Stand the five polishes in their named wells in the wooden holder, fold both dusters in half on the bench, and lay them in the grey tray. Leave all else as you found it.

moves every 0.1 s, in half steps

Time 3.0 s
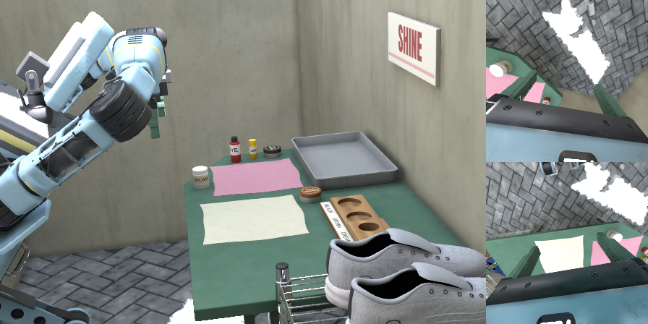C519 R436612648499600499479500598110e434579574 L425626753500600500479500598110e358598781

hold
R500502500 L500502500
Re500496498 Le498494501
Re501488496 Le496486501
Re501482496 Le493480503
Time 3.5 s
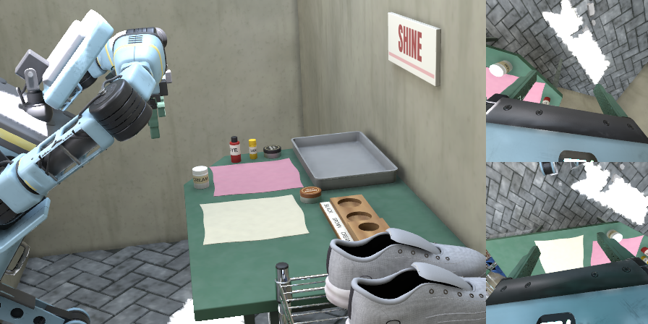C519 R436612648500600499479501598110e434577573 L425626753501600500479500598110e358597781

Re501482494 Le493478503
Re501482494 Le493478503
Re501482496 Le493480503
R502500500e501484496 L500500500e496482501
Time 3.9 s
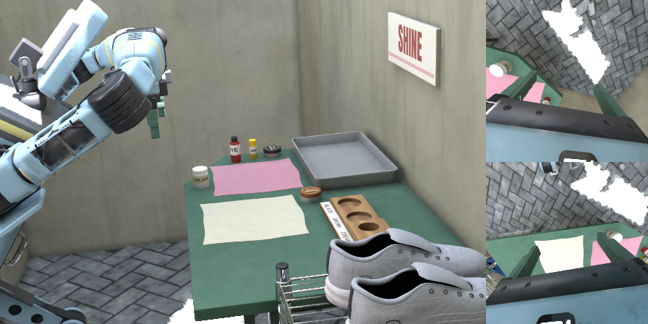C519 R436612648500600499479501598110e434573572 L425626753501600500479500598110e356592781

R500498500e500488498 L500498500e498486501
R500498500
L500500500
hold
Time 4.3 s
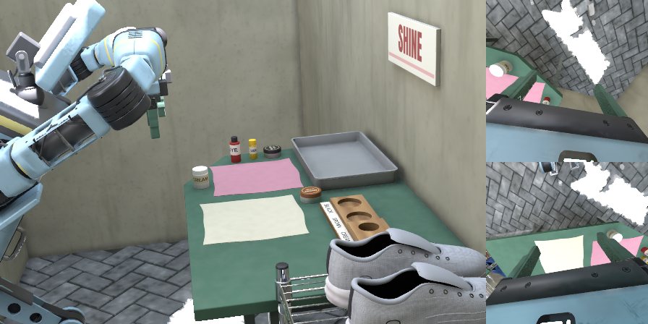C519 R436612648499600499479500598110e434572572 L425626753500600500479500598110e356590781

hold
L513502499500500498460
L527508498501502496460
L551518500502502490460
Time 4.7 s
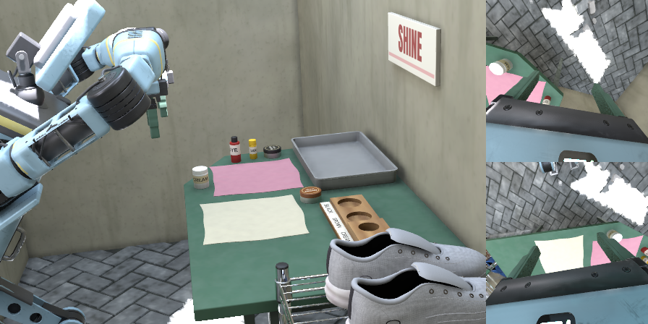C519 R436612648499600499479500598110e434572572 L428627753502600500480500598094e358590781

L572524499501502486465
L587530498502504484500
L595532498502504482500e548500481
L599532499502504482500e551500477
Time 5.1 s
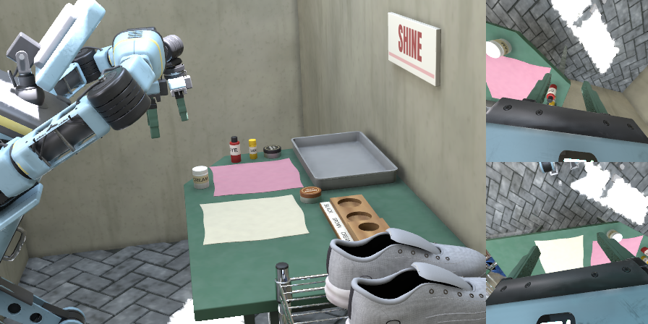C519 R436612648499600499479501598110e434572572 L446633753513599502482500598059e367591778

L597532498502504482500e549504477
L597534498502504482500e554510474
L597532498502504482500e552510471
L593530499502502482500
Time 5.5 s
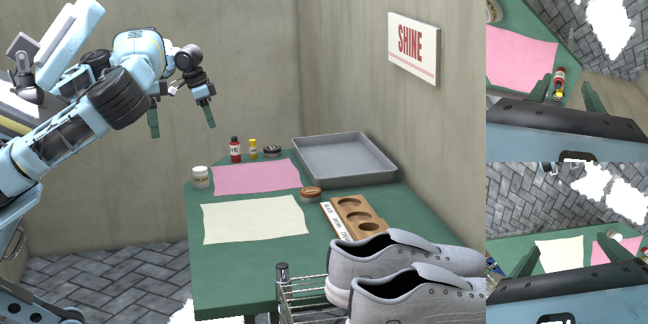C519 R436612648499600499479501598110e434572572 L464639753523597503485501599059e379592772

L582526499504502482500
R500500500 L560518498503502488500
L537510499502502492500
L518504500
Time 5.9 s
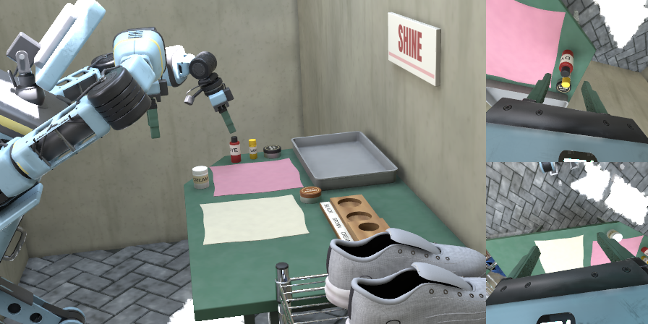C519 R436612648499600499479501598110e434572572 L480644753533594505487500599059e386595767

hold
L500500500
hold
L500502500
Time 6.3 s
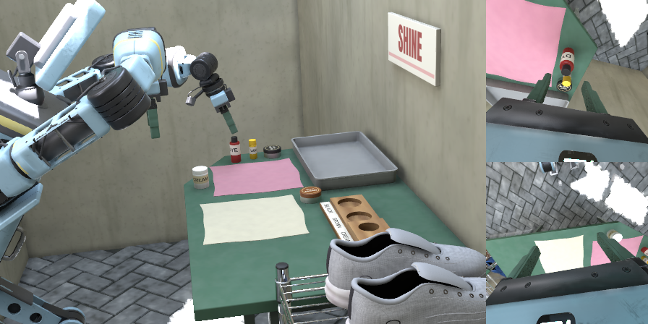C519 R436612648499600499479500598110e434572572 L480645753534594505487500599059e387595767

L507508497
L512520495
L509536496
L504548499
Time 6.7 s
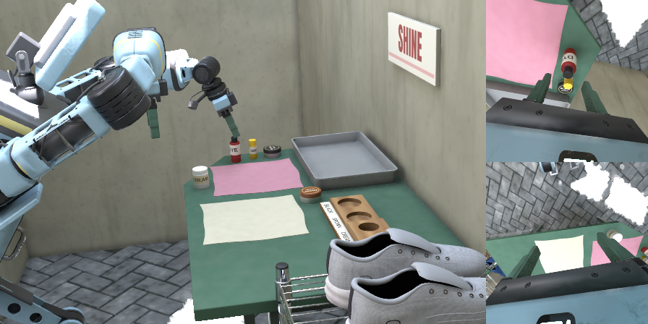C519 R436612648499600499479500598110e434572572 L482649752533594505487500599059e388597766

L502554500
L500554500e501516504
L500544500
L500530498
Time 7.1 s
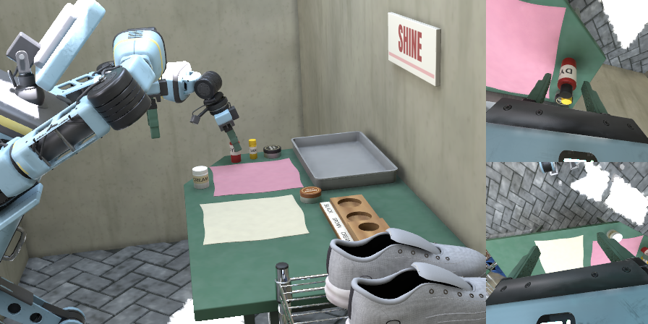C519 R436612648499600499479500598110e434572572 L482660752534594505487500599059e389601766

L500516498
hold
hold
L500500502500500500466
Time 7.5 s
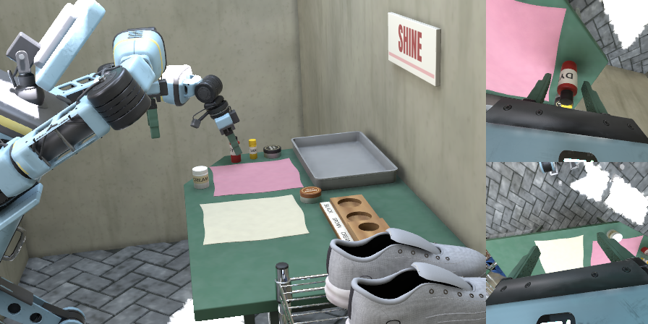C519 R436612648499600499479500598110e434572572 L483662752534594505487500599059e389602766

hold
L500500500
hold
hold
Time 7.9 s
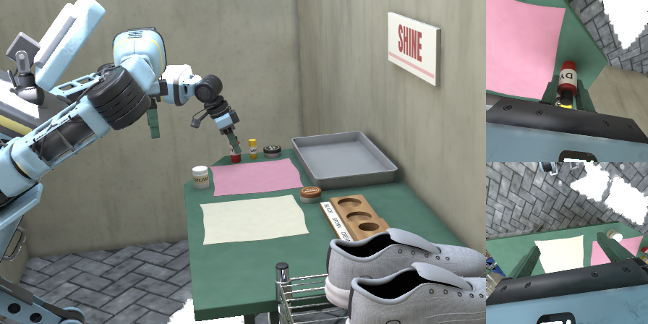C519 R436612648499600499479500598110e434572572 L483662752534594505487500599030e389602767

hold
L500500500498500500493
L500500500498500500504
hold
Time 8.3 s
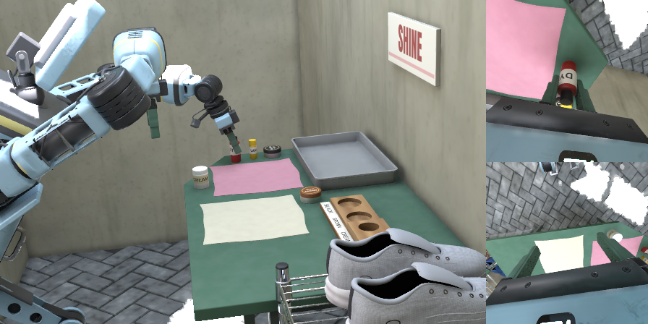C519 R436612648499600499479500598110e434572572 L483662752534594504487500599030e389602767

hold
hold
hold
R504506509500496498462 L498484501
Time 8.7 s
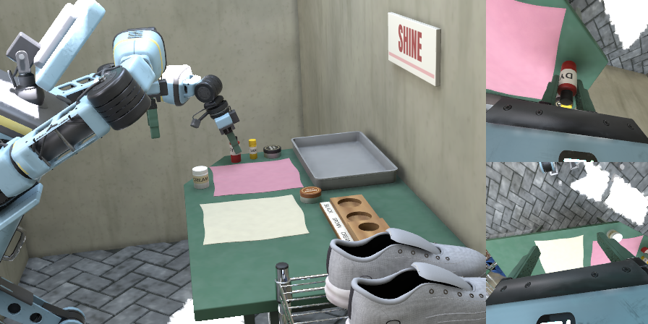C519 R436612648499600499479500598110e434572572 L483662752534594504487500599030e389602767

R508514520503492497500 L491464502
R515528539503486495500 L465448510
R523538557506480491500 L438440520
R528550572507474487500 L420440526e425472546
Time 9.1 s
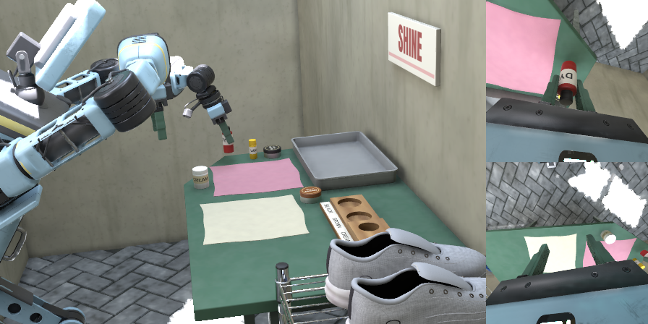C519 R438617654502600502471499596072e436575578 L477654753534594504487500599030e382599772

R532554582508472485500 L418446524
R533558584510470486500 L436458518
R535558584510468486500 L460474513
R535560584510468486500e505532557 L480488506
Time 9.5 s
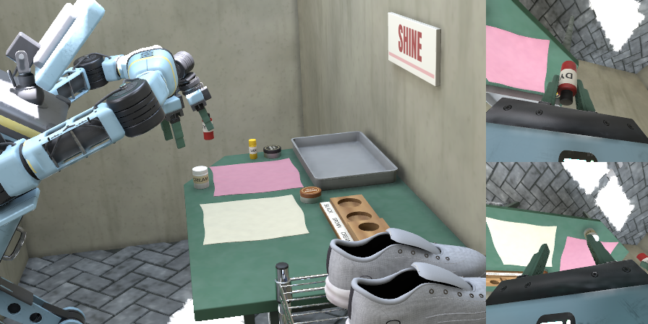C519 R445630674512599510449497586072e439582591 L462643758534594504487501599030e369596778

R535558584510468486500 L493496503502500500500
R533556584510468484500
R533556584510470486500
R531550577507474487500
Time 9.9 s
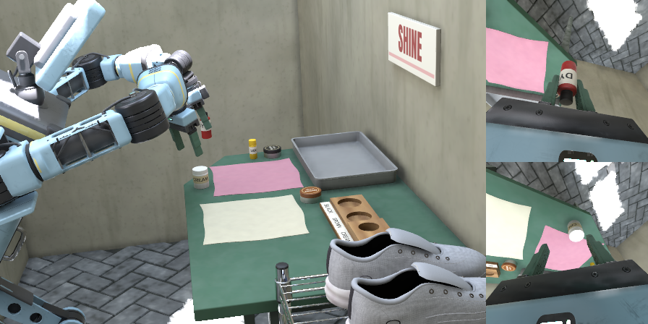C519 R452642692518596520430498571072e439590603 L461642758534594505487500599030e368596778

R526544566507476487500
R518530545506482491500
R512520528505490495500
R507508514503496497500
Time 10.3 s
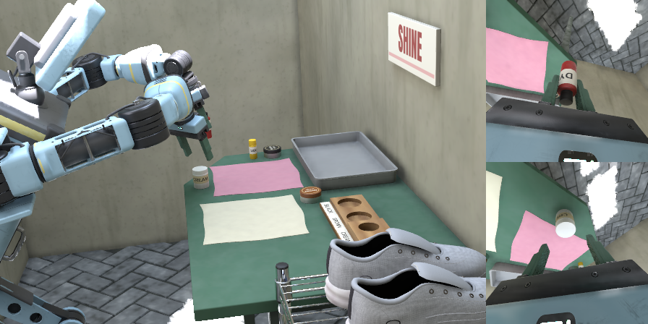C519 R456650702520594527421500561072e437596611 L461642758534594505487500599030e368596778

hold
hold
hold
R500514498
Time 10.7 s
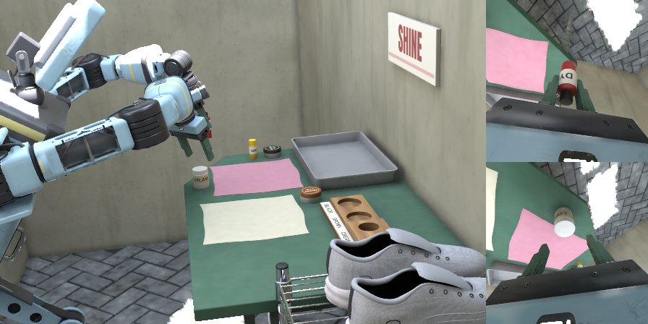C519 R456650703521594527420500561072e437597611 L461642758534594505487500599030e368596778

R500530500
R500546500
R500554500
R500550500
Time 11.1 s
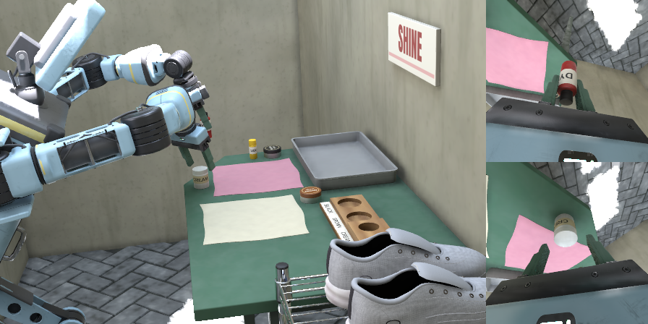C519 R457659703521594527421500561072e438601611 L461642758534594505487500599030e368596778

R500538500
R500518500
hold
R500500500
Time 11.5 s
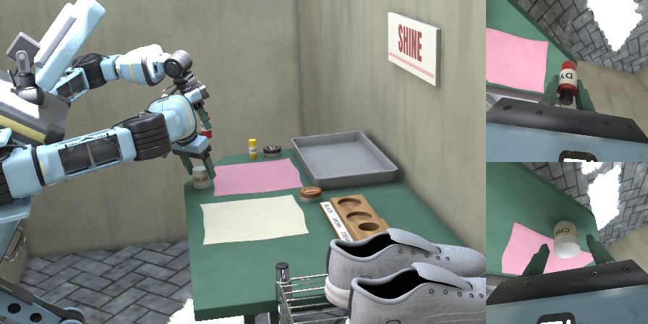C519 R456664703521594527421500561072e438604611 L461642758534594505487500599030e368596778

R500500500500500500466
hold
hold
hold
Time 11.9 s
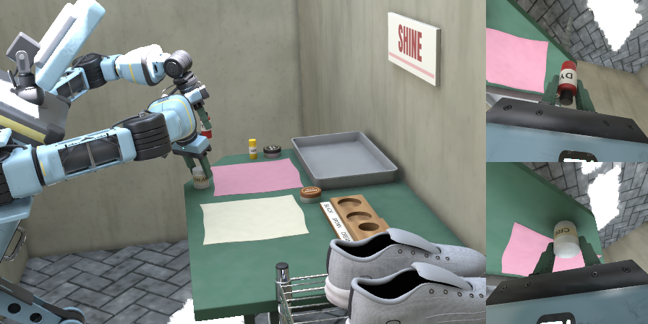C519 R456664703521594527421500561045e438604611 L461642758534594505487500599030e368596778

hold
hold
R500500500500500500493
hold
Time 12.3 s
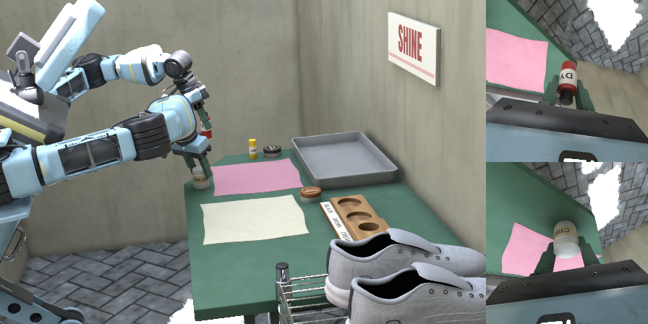C519 R456664703521594527421500561043e438604611 L461642758534594505487500599030e368596778

hold
R500500500500500500504
hold
hold
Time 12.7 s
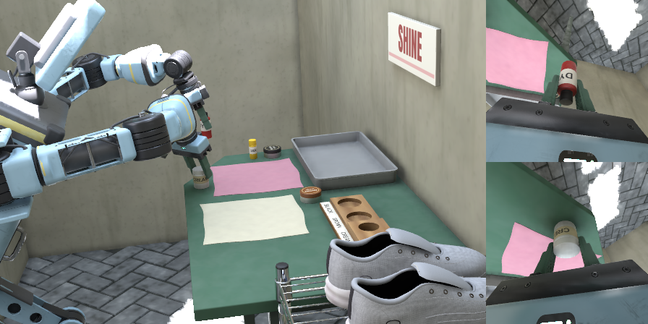C519 R456664703521594527421500561043e438604611 L461642758534594505487500599030e368596778

R500486498
R504472493
R519462474
R534460453
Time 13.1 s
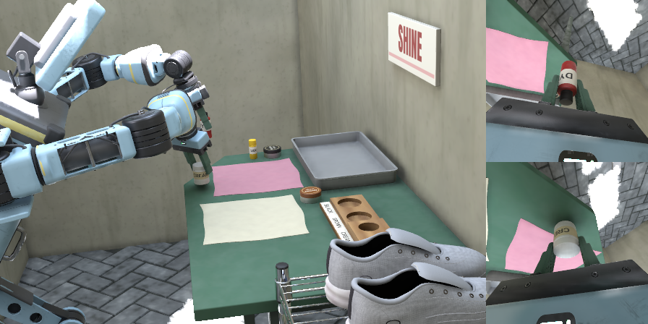C519 R458659701521594527421501561043e439601609 L461642758534594505487500599030e368596778

R544464436
R545472431
R536480445
R522488466
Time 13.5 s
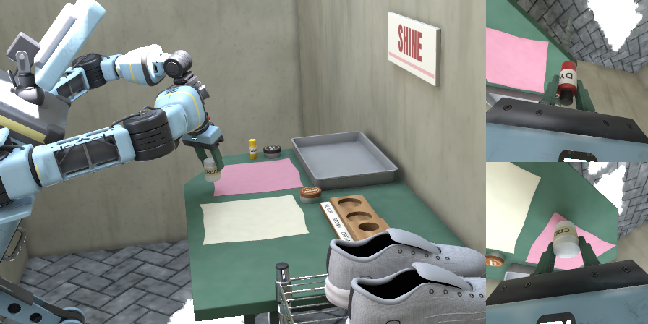C519 R467653689521594527421500561043e442599596 L461642758534594505487500599030e368596778

R510494484
hold
hold
hold
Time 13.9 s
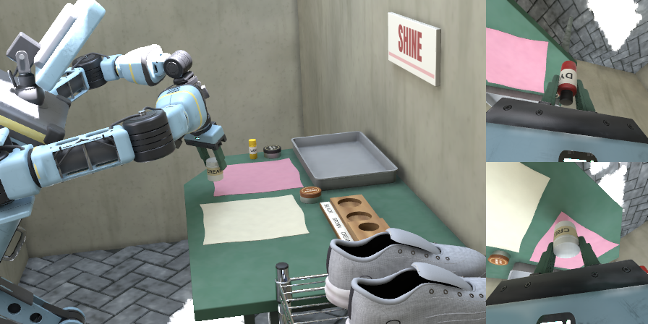C519 R469652686521594527421500561043e442598594 L461642758534594505487500599030e368596778

B501499500
B504496499
B508492499
B513487498
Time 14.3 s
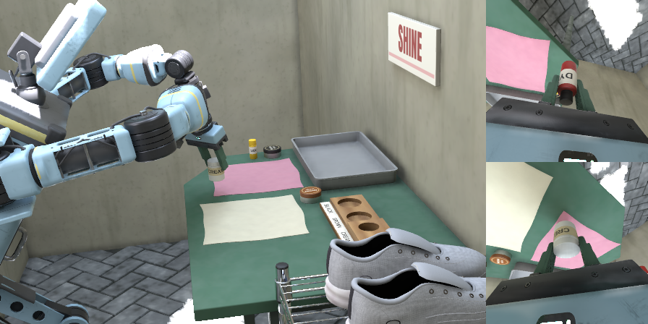C519 R470652685521594527421500561043e444598593 L462642757534594505487500599030e371596777

B518482498
B522478497
B525474496
B528472496
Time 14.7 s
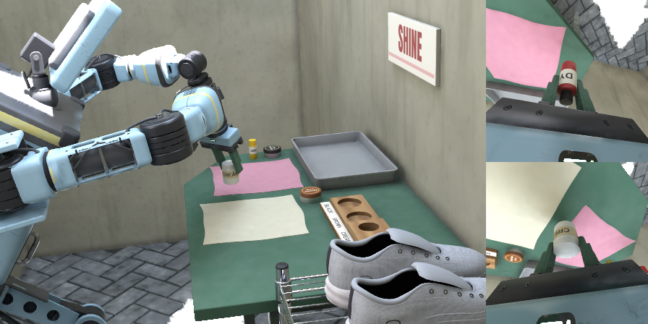C519 R482652676522594527421500562043e454598585 L475642748534594504488500599030e382596770

B531469496
B534466495
B536464495
B537463495
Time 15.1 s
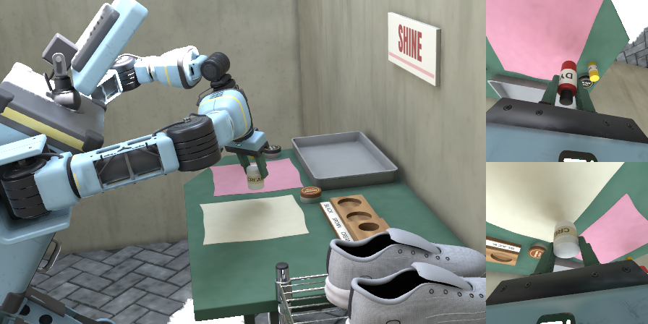C519 R499652663522594527422500563043e471598572 L493642735534594504489500599030e401596758

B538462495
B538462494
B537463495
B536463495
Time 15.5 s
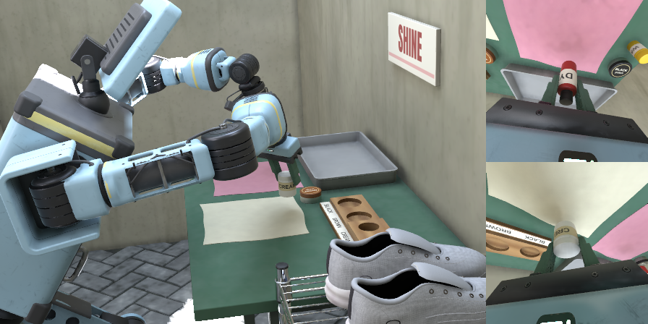C519 R519652647522594526423500564043e489599557 L514642720534594503491500600030e423596744

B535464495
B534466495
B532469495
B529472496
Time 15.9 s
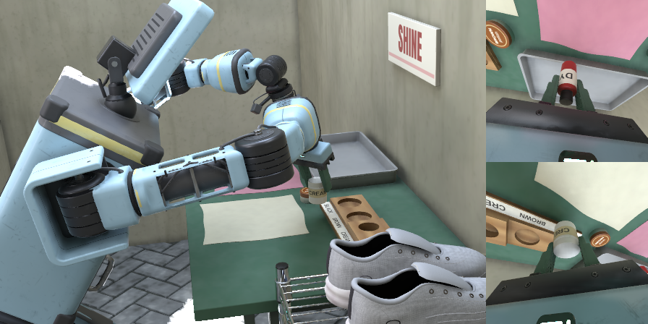C519 R537652633523594526424500565043e505599543 L533642705534594503492500600030e442596731

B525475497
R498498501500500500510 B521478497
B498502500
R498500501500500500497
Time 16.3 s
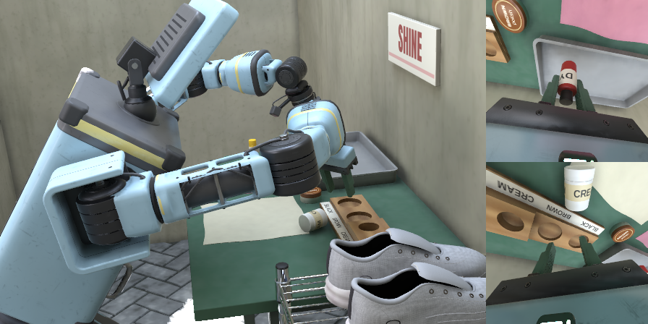C519 R547653624522594527424499566047e513598536 L544643697533594503493499600030e451596725

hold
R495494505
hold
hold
